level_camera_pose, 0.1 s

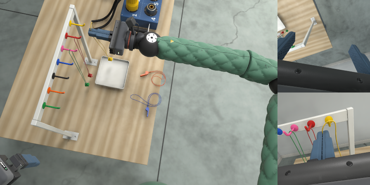R -115 673 409, -98 0 18, 18 0 98, 0. L -222 463 -57, 0 100 0, -72 0 -69, 110. Camera 1926, 7 96 27, 100 -7 0
R471668352402500518518500598000 L444616236500600500428500431110

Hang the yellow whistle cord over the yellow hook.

R466668353402500519519500598001
